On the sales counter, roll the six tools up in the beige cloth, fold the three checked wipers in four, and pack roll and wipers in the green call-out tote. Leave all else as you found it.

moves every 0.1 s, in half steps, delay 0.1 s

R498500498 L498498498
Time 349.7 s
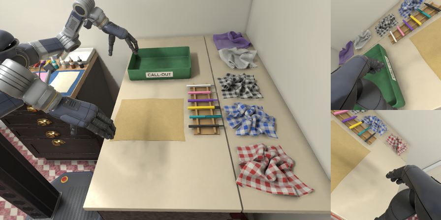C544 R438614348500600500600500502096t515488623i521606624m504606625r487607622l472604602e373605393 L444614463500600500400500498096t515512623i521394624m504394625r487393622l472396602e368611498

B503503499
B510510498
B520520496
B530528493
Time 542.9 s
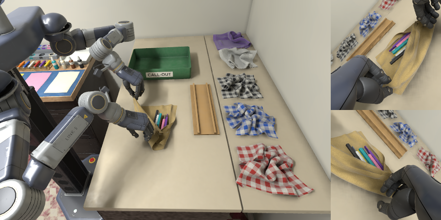C544 R466650372500600500597500524017t515531624i521563625m504562625r487563622l472565610e406614296 L457645421500600500403500525000t515459625i522448626m504450626r488453622l473452609e441607506

R480506499 L480512501500504500500
R478506501 L482514501
R478506501 L482514501500502500500
R478506501500502500500 L482512501
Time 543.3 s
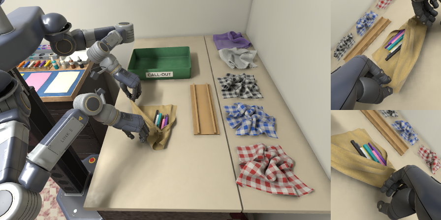C544 R462652372500600500597500523017t515531624i521563625m504562625r487563622l472565610e404616295 L453648422500600500404500527000t515459625i522448626m504450626r488453622l473452609e440609506

R478506499 L482512501500502500500
R478506501 L482512501500504500500
R480506501 L482512501
R484504501 L484510501
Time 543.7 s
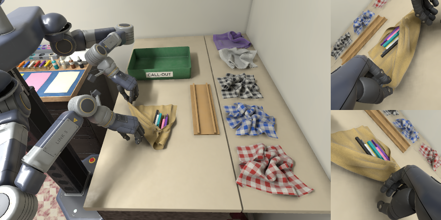C544 R457653372500600501597500522017t515531624i521563625m504562625r487563622l472565610e401617294 L450651422500600500404500529000t515459625i522448626m504450626r488453622l473452609e440610506

R488502500 L488508502
R490502500 L492506502500502500500
hold
R496500502
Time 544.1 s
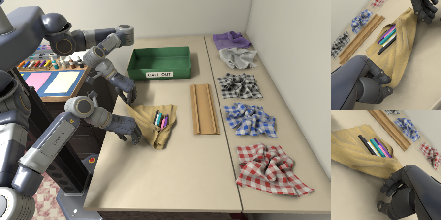C544 R454654372500600500597500523017t515531624i521563625m504562625r487563622l472565610e399618294 L447653422500600500405500530000t515459625i522448626m504450626r488453622l473452609e440612506

hold
hold
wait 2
R502494502498498498500t500497500i500503500m500503500r500503500l500503500
R506488504498496494500e508488500
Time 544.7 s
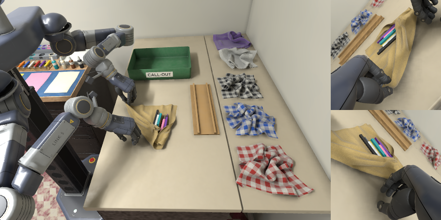C544 R454654372500600500597500523017t515531624i521563625m504562625r487563622l472565610e399618294 L447653422500600500405500530000t515459625i522448626m504450626r488453622l473452609e440612506

R512480508498492490500
R518476511497488486500
R526474513497484482500
R529476515497482478500
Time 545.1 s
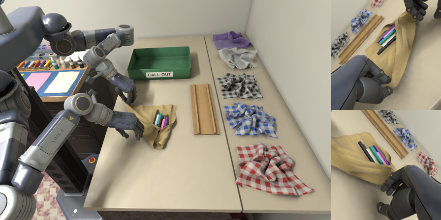C544 R458650374509600499595492530022t515528624i521565625m504565625r487566622l472567610e401616294 L447653422500600500405500530000t515459625i522448626m504450626r488453622l473452609e440612506

R529484517497480478500
R531494519497480478500
R533500519499480476500
R531504519499480476500e490516502
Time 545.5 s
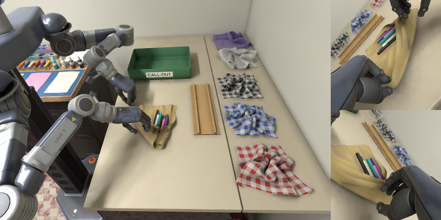C544 R467647378526597499587477544022t515528624i521566625m504565625r487566622l472567610e401617294 L447653422500600500405500530000t515459625i522448626m504450626r488453622l473452609e440612506

R527504515499484480500
R524504513501486482500
R518504511501488486500
R510502506500494492500
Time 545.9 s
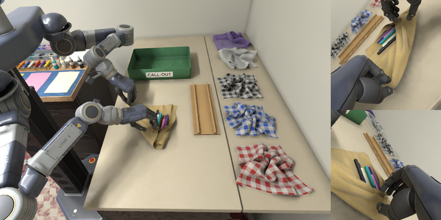C544 R473648381540592503576465555023t515528624i521566625m504565625r487566622l472567610e400621295 L447653422500600500405500530000t515459625i522448626m504450626r488453622l473452609e440612506

R504500504500498496500
hold
hold
R498498500
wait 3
